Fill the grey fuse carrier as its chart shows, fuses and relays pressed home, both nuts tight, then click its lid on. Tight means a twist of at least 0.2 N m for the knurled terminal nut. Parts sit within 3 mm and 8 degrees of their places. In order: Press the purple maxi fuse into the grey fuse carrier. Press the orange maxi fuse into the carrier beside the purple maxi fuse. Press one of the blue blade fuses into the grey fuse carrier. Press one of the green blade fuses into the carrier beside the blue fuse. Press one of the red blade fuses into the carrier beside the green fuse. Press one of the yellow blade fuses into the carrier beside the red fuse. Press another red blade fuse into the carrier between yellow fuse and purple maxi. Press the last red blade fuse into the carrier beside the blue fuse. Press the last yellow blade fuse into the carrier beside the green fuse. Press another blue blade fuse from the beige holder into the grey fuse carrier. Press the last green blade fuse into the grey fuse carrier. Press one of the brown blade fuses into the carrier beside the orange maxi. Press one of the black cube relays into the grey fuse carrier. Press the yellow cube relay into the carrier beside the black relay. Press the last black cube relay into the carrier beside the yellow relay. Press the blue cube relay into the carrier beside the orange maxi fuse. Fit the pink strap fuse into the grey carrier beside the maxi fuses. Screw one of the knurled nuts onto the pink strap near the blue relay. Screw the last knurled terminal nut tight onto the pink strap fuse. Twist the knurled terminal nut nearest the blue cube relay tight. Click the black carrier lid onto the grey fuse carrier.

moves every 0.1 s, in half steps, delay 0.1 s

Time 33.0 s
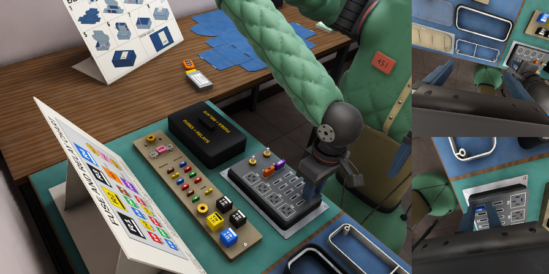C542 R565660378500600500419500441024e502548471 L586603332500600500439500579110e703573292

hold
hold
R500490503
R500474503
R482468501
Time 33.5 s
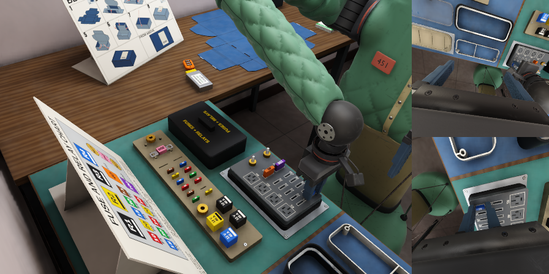C542 R565659378500600500419500441024e502548472 L586603332500600500439500579110e703573292

R447472500
R412484501e476518542
R382492500e470526550
R367496499e468532551
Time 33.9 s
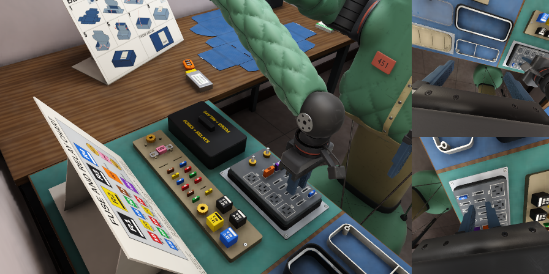C542 R552654378500600500419500441024e499548479 L586603332500600500439500579110e703573292

R362498500e470536545
R367498499e476536535
R366496498e477536530
R376500498e480536520
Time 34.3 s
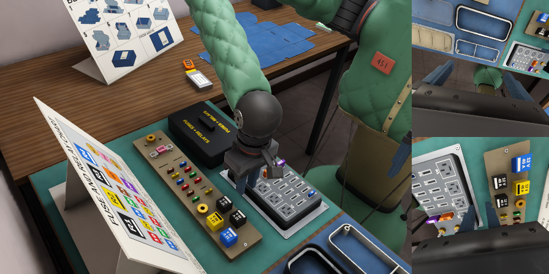C542 R522654377500600500419501441024e494553491 L586603332500600500439500579110e703574292

R390500499e484532511
R412510501e488532503
R442524501e489534492
R469536501e492532484
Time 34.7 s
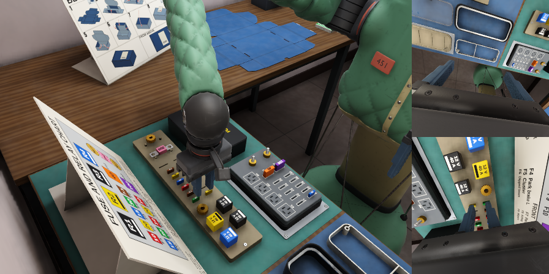C542 R500656377501600500419501441024e490559496 L586603332500600500439500579110e703574292

R487538500
R499530502
R502518504
R502506504
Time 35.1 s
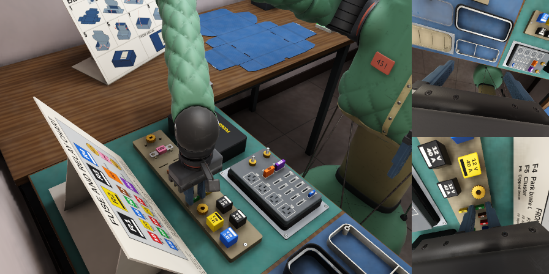C542 R497664376500600500419500441024e489563495 L586603332500600500439500579110e703574292

hold
hold
R502498501500500500486
hold
hold
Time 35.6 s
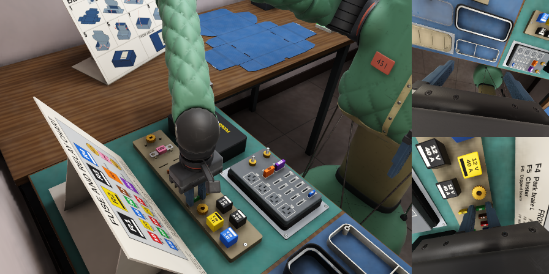C542 R498665376500600500419500441020e489564495 L586603332500600500439500579110e703574292

hold
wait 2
R500492503
R500474503
R505456504
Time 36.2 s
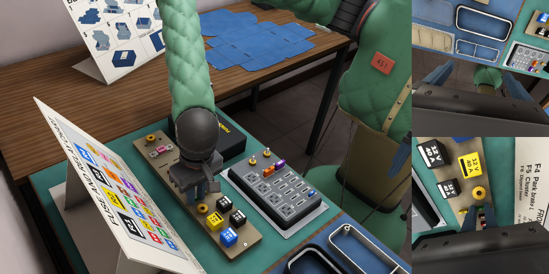C542 R498664376500600501419500441018e489564495 L586603332500600500439500579110e703574292

R534454505
R570462508e511476486
R603476510e514474478
R624488512e515478471
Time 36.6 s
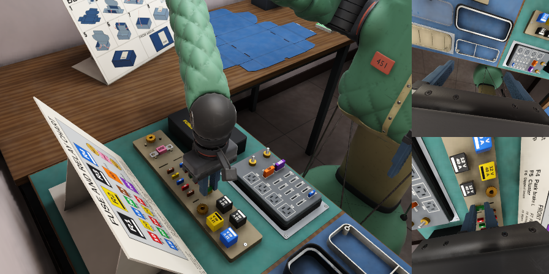C542 R507655377500600500419500441018e490558496 L586603332500600500439500579110e703574292

R629498513e514486465
R630498514e516484459
R629500515e518486453
R627498514e520484447
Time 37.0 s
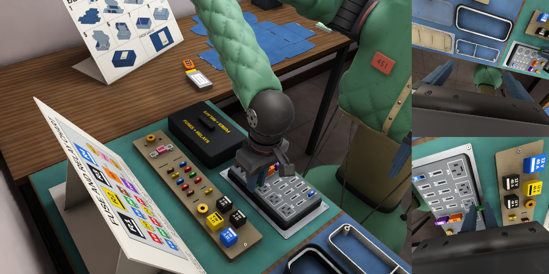C542 R535655380500600500419500441018e494552490 L586603332500600500439500579110e703574292

R614498512e520488447
R598502510e520492450
R571506509
R547506508
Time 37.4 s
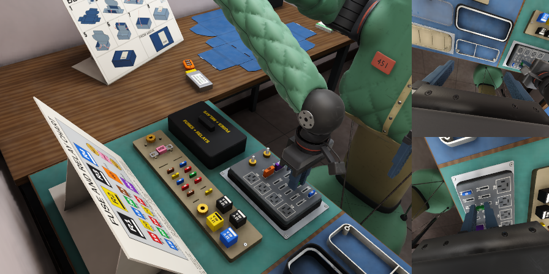C542 R559656382500600500419500441018e499547481 L587603332500600500439500579110e703574292

R521504506
R508506503
hold
hold
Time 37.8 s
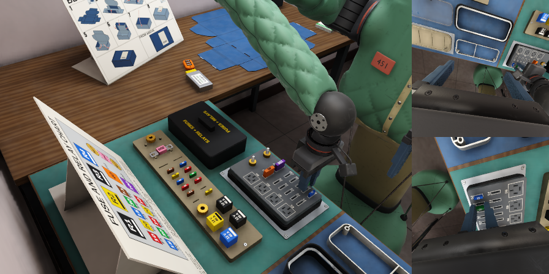C542 R563658382500600500419500441018e501547477 L586603332500600500439500579110e702574292

hold
R500498503
hold
R500500503
R500504503
R500510503
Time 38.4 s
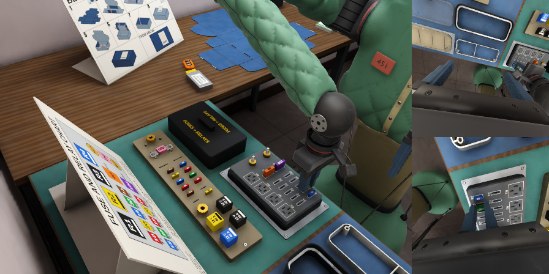C542 R563658382500600500419500441018e501547477 L586603332500600500439500579110e703574292

R500516503
R500524503
R500534503
R500534503
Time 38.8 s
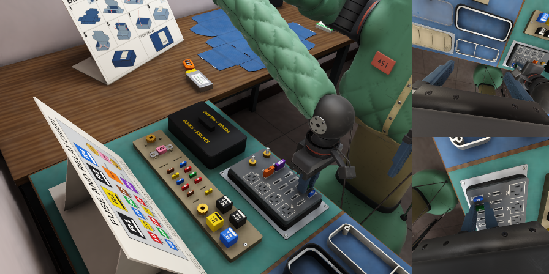C542 R563659382500600500419500441018e500548476 L587603332500600500439500579110e703574292

R499528504
R499520504
R499512504
R499504504
